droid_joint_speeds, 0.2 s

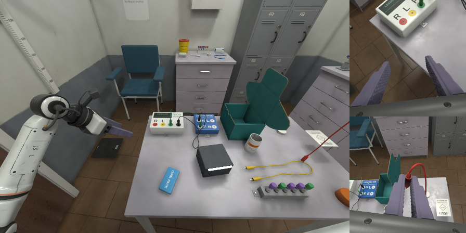R joints 133 92 -55 81 -100 114 8, 309 -654 537, 79 -10 -61, -31 -92 -25, 12. L joints 45 20 -26 94 -127 91 -19, 579 91 153, 34 -48 -81, -82 -57 0, 70. Torso joints 375. Base. Camera 152 -23 553, 74 -20 -65, -26 -96 0

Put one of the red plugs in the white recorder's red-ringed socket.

[0.16, -0.05, 0.34, 0.70, 0.07, -0.03, 0.24, 1.00, 0.00, 0.00, 0.00, 0.00, 0.00, 0.00, 0.00, 0.45, 0.000, 0.000, 0.000, 0.00]
